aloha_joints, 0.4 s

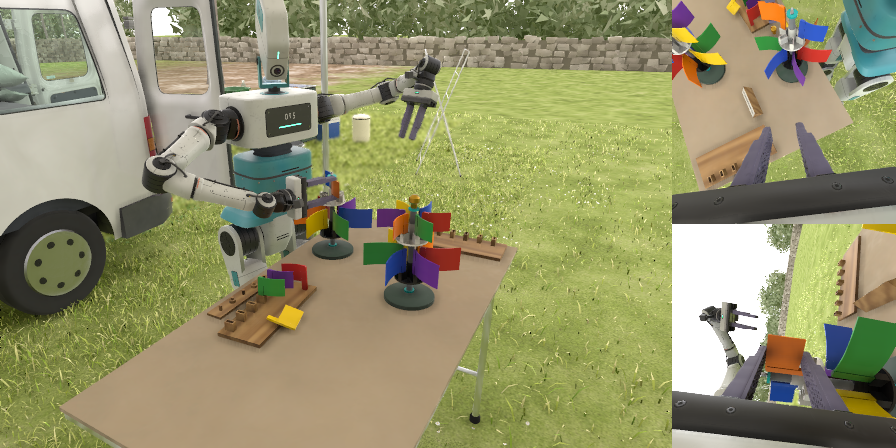R joints 61 64 -93 116 6 33 -36, 377 -28 1040, 9 100 -1, 0 -1 -100, 54. L joints 114 74 -89 94 -57 104 -63, 399 341 1159, -2 -42 -91, -100 5 1, 38. Torso joints 403. Base. Camera 1439 -1085 1527, -65 66 -38, 71 70 -1
[1.998, 1.295, -1.560, 1.647, -0.990, 1.810, -1.093, 0.29, 1.068, 1.111, -1.620, 2.024, 0.105, 0.575, -0.634, 0.42, 0.403, 0.000, 0.000, 0.000]

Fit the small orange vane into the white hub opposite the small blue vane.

[1.998, 1.295, -1.560, 1.647, -0.990, 1.810, -1.093, 0.29, 1.043, 1.100, -1.617, 2.004, 0.105, 0.584, -0.655, 0.35, 0.403, 0.000, 0.000, 0.000]
